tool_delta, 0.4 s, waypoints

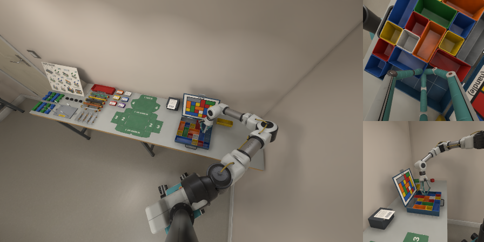R 193 1090 510, -14 99 -9, 26 12 96, 0, tips 0 -8 198, 4 3 198, -4 3 198. Base. Head -25 60. Camera 1983, 0 87 49, 100 1 0

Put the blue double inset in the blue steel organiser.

R500500502500500500502t500499500i502501501m498501501 B500500500
